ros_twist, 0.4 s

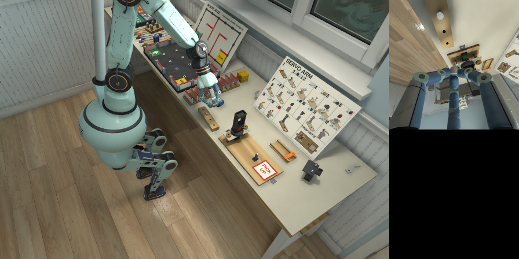R 317 -251 899, 13 -52 -85, 74 -52 43, 8, tips 0 -16 146, 12 8 146, -5 3 142. Base. Camera -144 -1023 1734, 28 60 -75, 91 -41 2

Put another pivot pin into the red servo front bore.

twist: {linear: {x: -0.004, y: -0.059, z: 0.010}, angular: {x: 0.30, y: -0.61, z: -0.33}}
gripper: {position: 0.000}
thumb: {thumb_x: 0.000, thumb_y: 0.000, thumb_z: 0.000}
index: {index_x: 0.000, index_y: 0.000, index_z: 0.000}
middle: {middle_x: 0.000, middle_y: 0.000, middle_z: 0.000}
cmd_vel: {linear: {x: 0.000, y: 0.000}, angular: {z: 0.000}}
